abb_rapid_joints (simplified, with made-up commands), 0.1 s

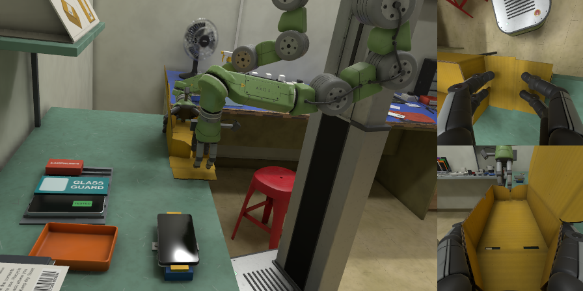R joints 49 -14 66 9 112 -141 14, 383 -243 872, 25 92 -29, 97 -26 2, 126, tips 18 -71 146, 18 77 143, -18 76 144, -18 -71 147. L joints -17 -24 72 48 55 -117 -47, 433 14 876, -7 -27 -96, 24 93 -27, 45, tips 18 26 147, 18 -35 147, -18 -48 148, -18 26 147. Torso joints 775. Base. Camera 869 925 1336, -44 -82 -38, -90 42 13
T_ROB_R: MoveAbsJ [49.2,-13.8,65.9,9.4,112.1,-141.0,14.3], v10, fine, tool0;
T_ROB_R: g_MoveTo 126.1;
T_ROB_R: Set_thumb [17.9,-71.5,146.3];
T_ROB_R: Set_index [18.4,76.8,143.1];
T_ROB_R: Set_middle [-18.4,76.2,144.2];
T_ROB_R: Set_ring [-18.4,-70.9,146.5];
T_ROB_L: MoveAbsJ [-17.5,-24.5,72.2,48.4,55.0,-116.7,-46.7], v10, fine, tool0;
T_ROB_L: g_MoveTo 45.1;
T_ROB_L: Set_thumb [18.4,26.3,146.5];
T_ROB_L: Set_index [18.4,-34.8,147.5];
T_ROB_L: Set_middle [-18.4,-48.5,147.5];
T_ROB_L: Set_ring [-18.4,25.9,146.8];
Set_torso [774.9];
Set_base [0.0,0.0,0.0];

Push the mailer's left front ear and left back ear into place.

T_ROB_R: MoveAbsJ [49.2,-14.2,66.2,9.9,111.7,-140.6,14.2], v20, fine, tool0;
T_ROB_R: g_MoveTo 119.3;
T_ROB_R: Set_thumb [17.9,-57.4,151.3];
T_ROB_R: Set_index [18.4,56.3,150.6];
T_ROB_R: Set_middle [-18.4,57.2,150.2];
T_ROB_R: Set_ring [-18.4,-55.8,150.6];
T_ROB_L: MoveAbsJ [-13.8,-19.1,69.0,44.4,59.3,-115.5,-50.7], v300, fine, tool0;
T_ROB_L: g_MoveTo 36.3;
T_ROB_L: Set_thumb [18.4,26.1,146.5];
T_ROB_L: Set_index [18.4,-26.6,146.4];
T_ROB_L: Set_middle [-18.4,-28.4,146.6];
T_ROB_L: Set_ring [-18.4,25.5,146.8];
Set_base [0.1,-0.1,0.0];
